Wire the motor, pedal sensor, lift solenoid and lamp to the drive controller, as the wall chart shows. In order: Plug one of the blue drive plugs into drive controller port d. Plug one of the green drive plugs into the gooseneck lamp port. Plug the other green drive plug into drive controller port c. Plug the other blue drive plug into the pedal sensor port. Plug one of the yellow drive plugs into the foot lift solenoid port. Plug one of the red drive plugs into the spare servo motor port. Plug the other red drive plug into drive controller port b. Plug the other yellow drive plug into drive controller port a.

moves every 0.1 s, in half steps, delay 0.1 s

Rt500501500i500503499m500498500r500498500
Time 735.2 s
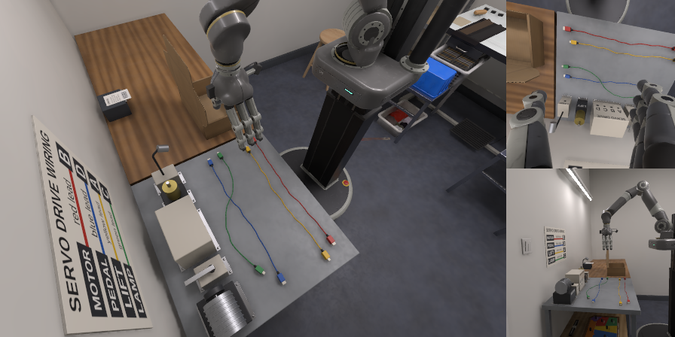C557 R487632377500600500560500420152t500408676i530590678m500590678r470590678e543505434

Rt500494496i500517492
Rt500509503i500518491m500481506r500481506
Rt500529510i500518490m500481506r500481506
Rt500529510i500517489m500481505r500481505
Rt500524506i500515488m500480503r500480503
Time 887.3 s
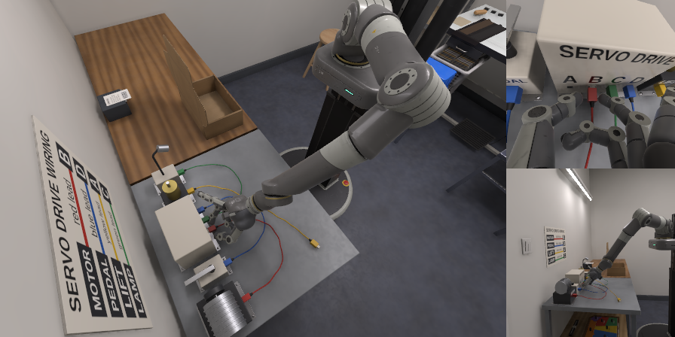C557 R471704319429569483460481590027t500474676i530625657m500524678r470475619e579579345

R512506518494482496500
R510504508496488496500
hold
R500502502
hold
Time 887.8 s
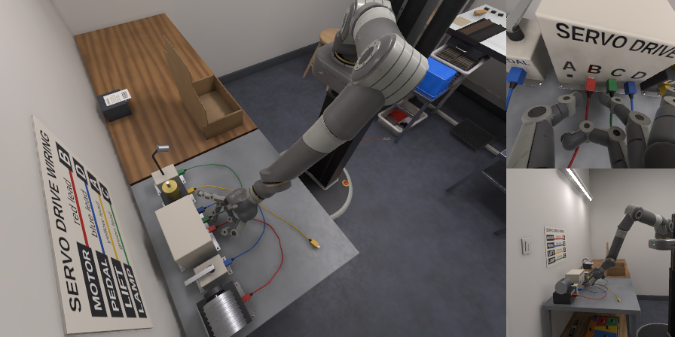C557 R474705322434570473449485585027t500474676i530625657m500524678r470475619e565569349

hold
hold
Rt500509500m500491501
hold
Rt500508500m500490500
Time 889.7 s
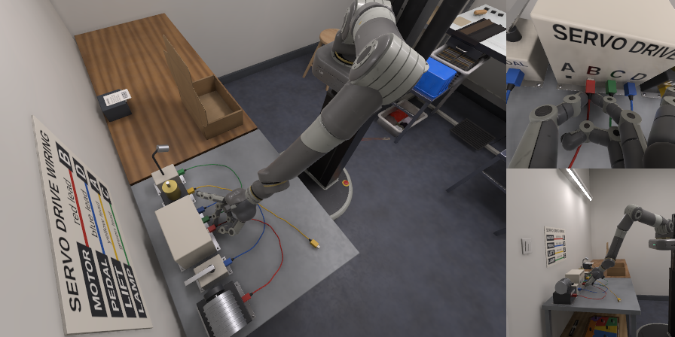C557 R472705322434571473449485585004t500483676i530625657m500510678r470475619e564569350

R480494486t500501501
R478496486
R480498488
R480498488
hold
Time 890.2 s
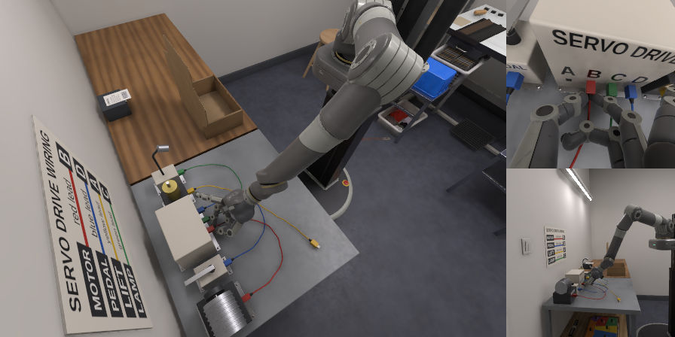C557 R471705321435571474449485585004t500484676i530625657m500511678r470475619e563569350

R482498490
R484498492
R496498498e506502498
R508498506e510496498
R510498506t500499500e508498498
Rt500500499m500498499e506500498
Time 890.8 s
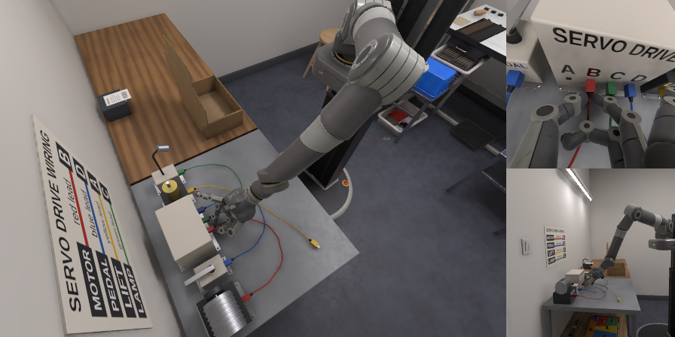C557 R472705322434570473449485585004t500483677i530625657m500511678r470475619e563569350

Rm500499500
hold
hold
hold
hold
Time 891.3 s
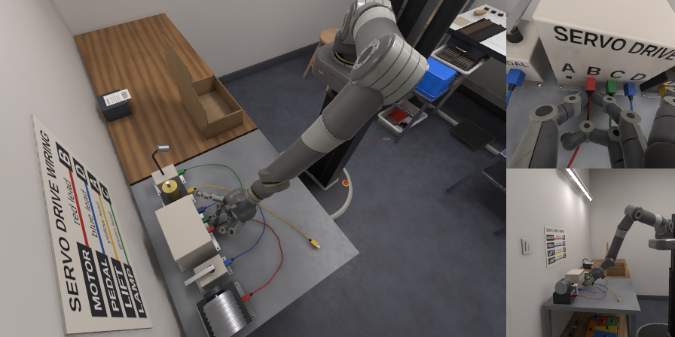C557 R473705322434570473449485585003t500483676i530625657m500510678r470475619e564569349

Rt500490500m500508499
hold
Rm500509500
Rm500509501
hold
Rm500504500
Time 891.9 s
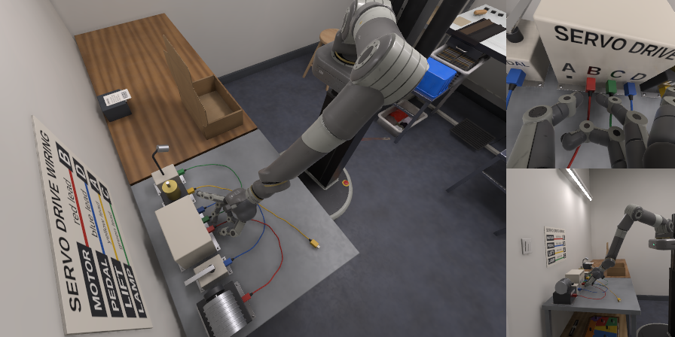C557 R473705322434570473449485585023t500474676i530625657m500520678r470475619e564569349

hold
hold
hold
R510486506500498500500
R524472512500496500500
R540464514498484500500
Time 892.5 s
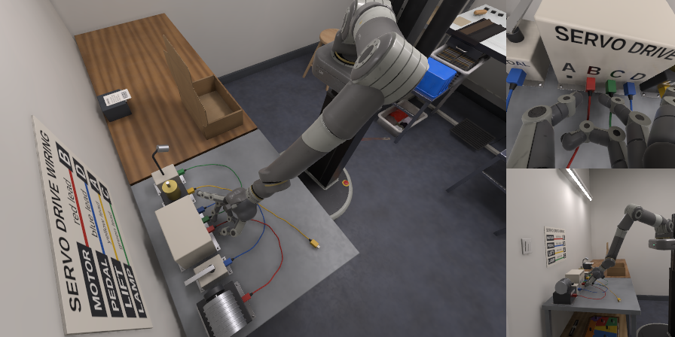C557 R474704322434570473449485585027t500474676i530625657m500524678r470475619e565567350

R548464512498472498500
R548474508498466498500e466450530
R546484502498464498500e466466526
R548490498496464496500e462474526
R546494496496464496500
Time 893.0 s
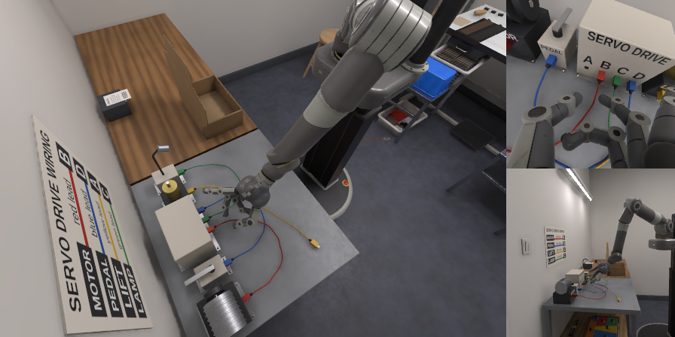C557 R486696325443570457430486570027t500474676i530625657m500524678r470475619e559554356

R544498494498462496500
R544500492498462496500
R546500490498462496500
R544500492498462496500e472496514
R544500490498462496500
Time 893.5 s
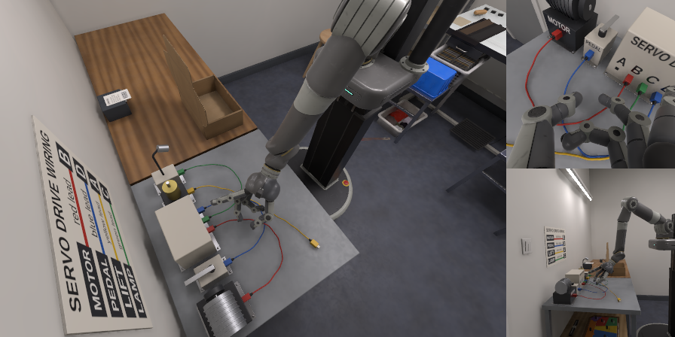C557 R500695322463571439410489542027t500474676i530625657m500524678r470475619e550550361

R544500490498462496500
R544500490498462496500
R544500490498462496500e484502508
R544500488500464496500e490504504
R544500488500464496500e490504504
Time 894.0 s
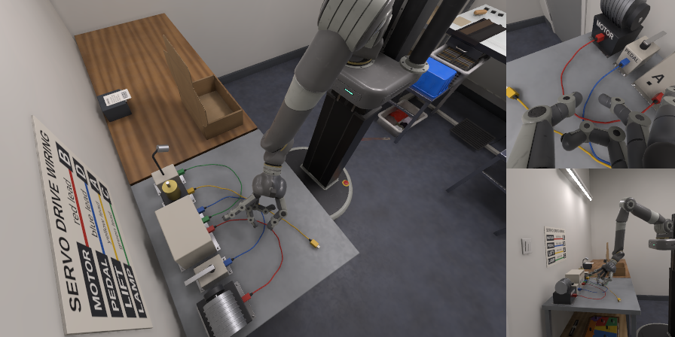C557 R513695320489570430401492508027t500474676i530625657m500524678r470475619e545550364

R542500490500462496500e492504502
R542500490500462496500e494506500
R544500488500464496500e500506496
R544502488502464496500
R544500486502462496500
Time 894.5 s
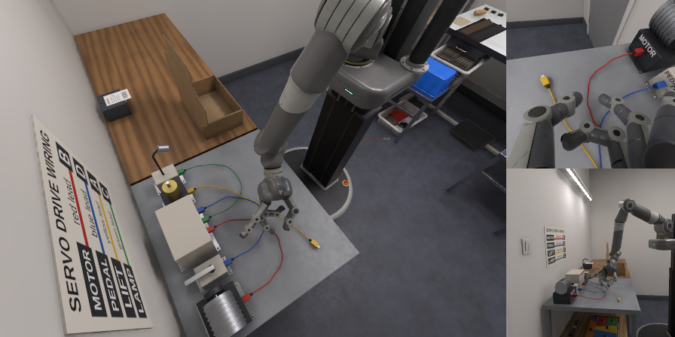C557 R526695316515570431404495474027t500474676i530625657m500524678r470475619e545551364

R544500486502464496500
R544502488502464496500
R546506488502464496500
R548508486502464498500e518522480
R552512486500466498500e524524478
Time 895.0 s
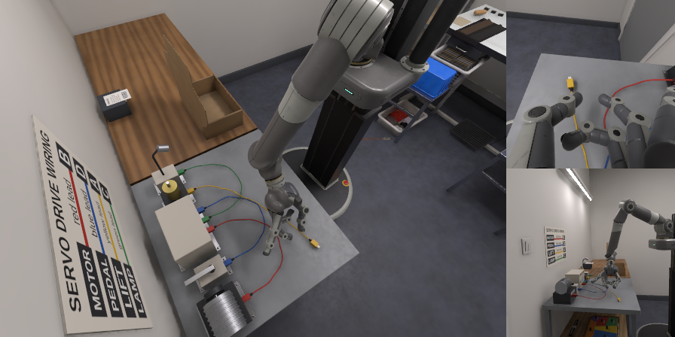C557 R539695313540571442418499442027t500474676i530625657m500524678r470475619e546554361

R558522486500476498500
R556530488502486498500
R542528492
R524522496
R510512500
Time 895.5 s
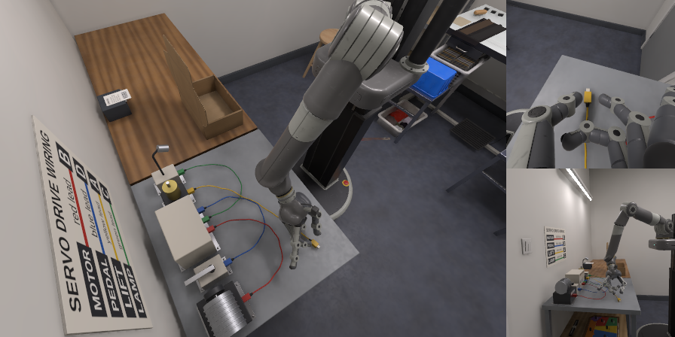C557 R553702310552571452431501427027t500474676i530625657m500524678r470475619e552561356

hold
hold
hold
hold
R500512498498498502500
R500524498498496502500
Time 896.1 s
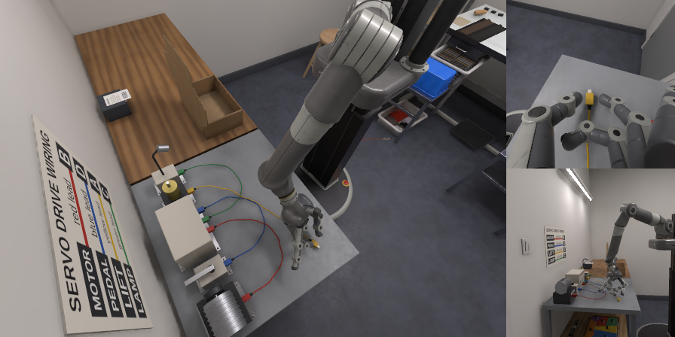C557 R555703310551571451431500427027t500474676i530625657m500524678r470475619e552562356

R500530500500496500500
R500528500
R500520500
R500512500
hold
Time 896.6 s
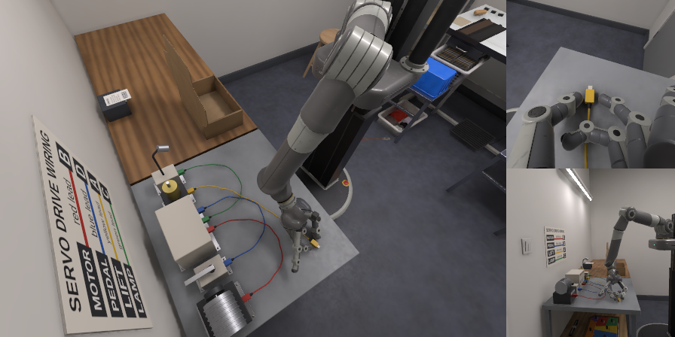C557 R555710310552571452433500426027t500474676i530625657m500524678r470475619e551568354

hold
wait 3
R500502502
R498502504500502500500
hold
hold
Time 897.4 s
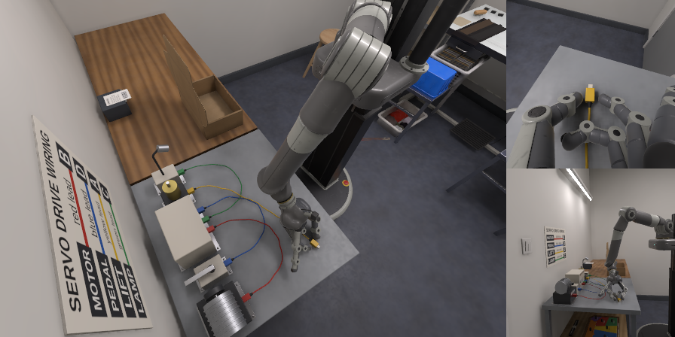C557 R555711310552571452432500426027t500474676i530625657m500524678r470475619e550569354

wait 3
Rt500510500m500484495
hold
Rm500485495
Rt500508500m500486495
Rt500511498m500485494
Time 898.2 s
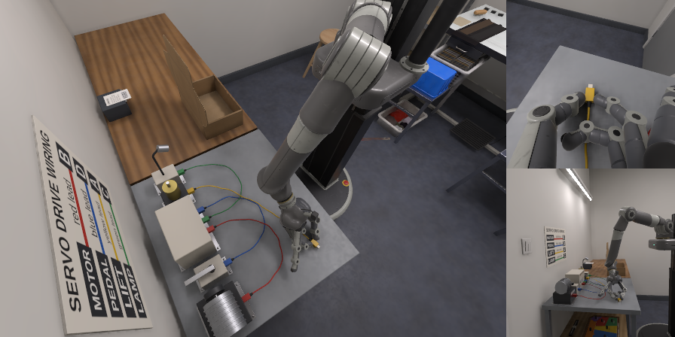C557 R555711310552571452432500426013t500479677i530625657m500515675r470475619e550569354

Rt500515497
Rt500518494
Rt500521492
Rt500521490
hold
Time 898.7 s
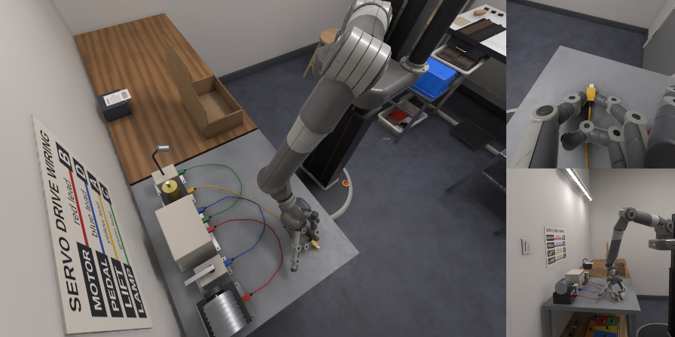C557 R555711310552571452432500426011t500482677i530625657m500517676r470475619e550569354

hold
hold
R496482504e508484500
R492464508500504500500
R482452512500516502500
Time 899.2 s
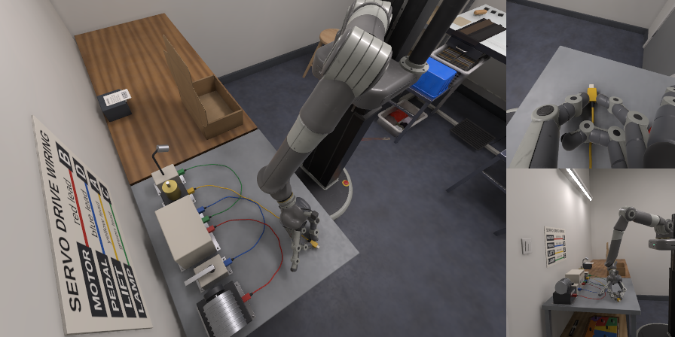C557 R554709310552571452432500427011t500486675i530625657m500520677r470475619e551568354

R474450518500528502500
R468458514498534500500
R468470510498534500500
R466480508498534502500e498474514
R462486508498536502500e500480510
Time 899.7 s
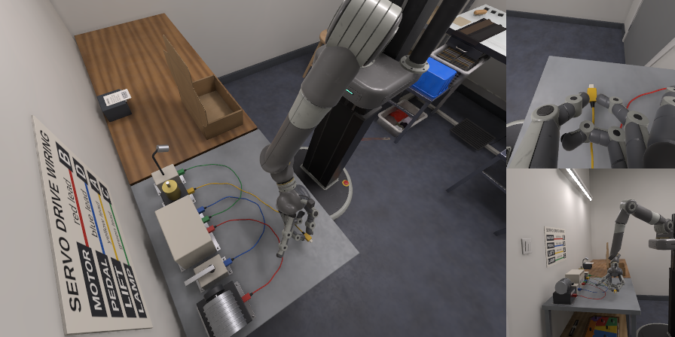C557 R547698313537571440416498446011t500486675i530625657m500520677r470475619e549554360

R460490508498536502500
R458494508498536504500
R460496506500536504500
R462498502500536502500
R460500504498536502500e508498496
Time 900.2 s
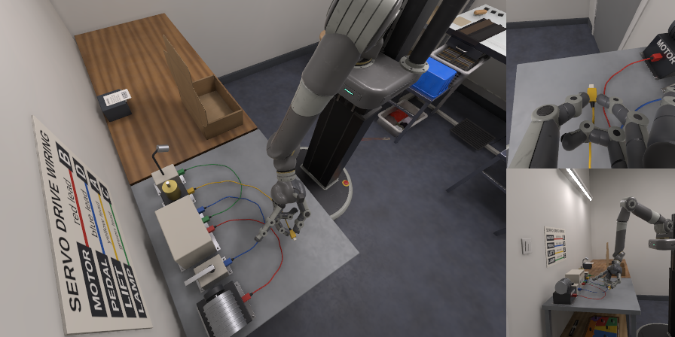C557 R535695315513571430403495478011t500486675i530625657m500520677r470475619e548550363

R458500504498536504500e512500494
R460500504500536504500e514498494
R462500502500536504500
R460500500500536504500
R460502502502536504500
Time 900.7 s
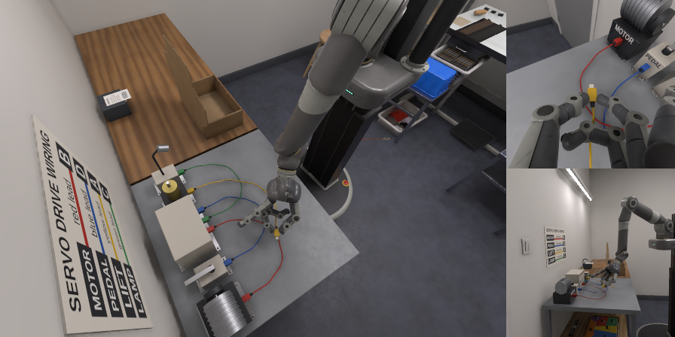C557 R523695316487570430401493512011t500486675i530625657m500520677r470475619e551549362

R460500502500536504500
R460498500500536504500e534504484
R460500500502536504500e540504482
R460500498502536504500e540506482
R460500500502538504500e540508482
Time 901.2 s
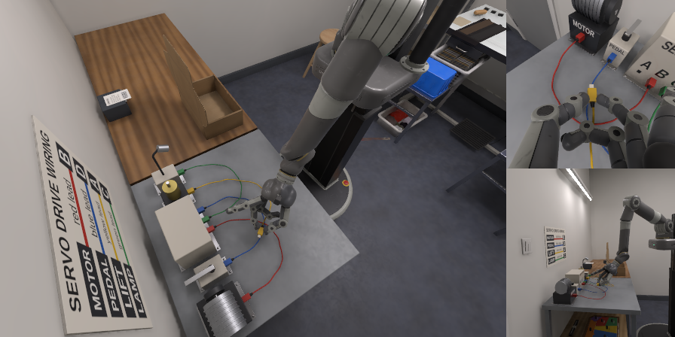C557 R511695316462570439411490544011t500486675i530625657m500520677r470475619e557550359

R458500498502538504500e544510482
R458500496502536504500e546516480
R460502494502536502500e550520478
R458504494502536502500
R458506494502536504500
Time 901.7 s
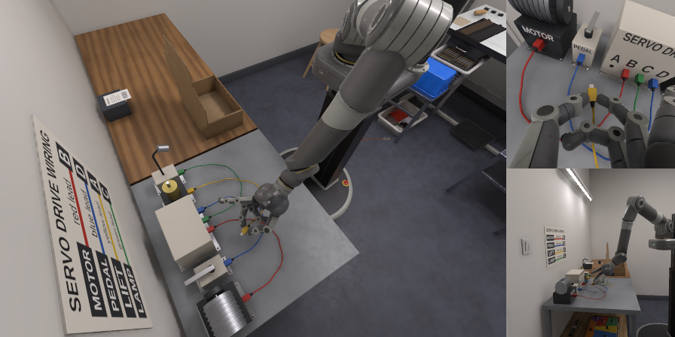C557 R499696317443570457432488572011t500486675i530625657m500520677r470475619e567553354

R456508490504538504500
R452512486504536502500
R450518478502524502500
R446526476500512502500
R456524480500506502500
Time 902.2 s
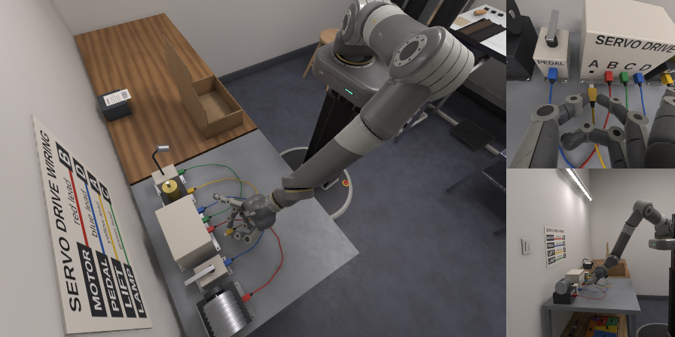C557 R486699314432570479457486589011t500486675i530625657m500520677r470475619e582567347

R474516486
R492506492
hold
hold
hold
